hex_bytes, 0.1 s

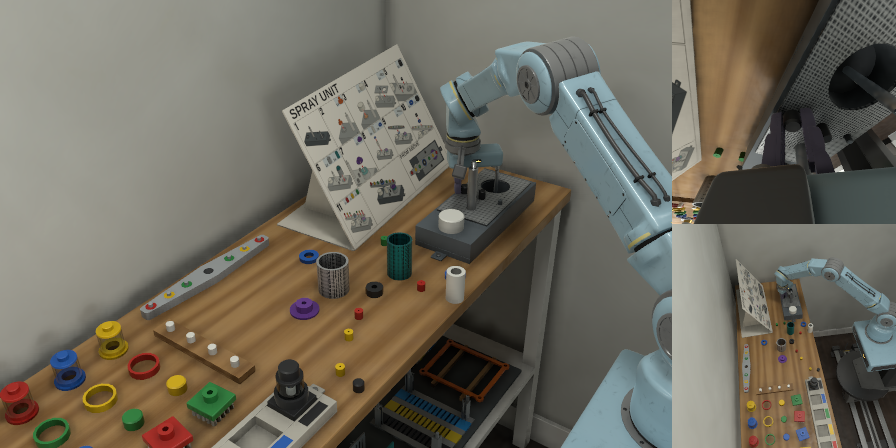R 221 745 1313, 1 100 1, 100 -1 2, 17. Base. Camera 807, -2 53 85, 100 4 0

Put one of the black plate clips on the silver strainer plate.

8008008008008008008EA800800800
